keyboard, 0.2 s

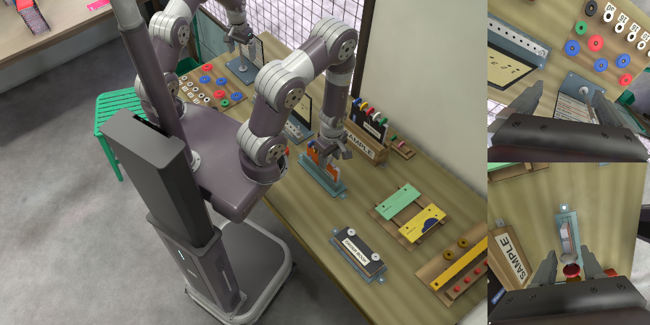R 163 1109 786, 2 100 1, -82 2 -57, 46. L -121 1052 1288, 0 100 0, -80 0 61, 94. Base. Camera 1239, -9 81 58, 99 11 0

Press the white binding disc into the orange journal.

R> d1
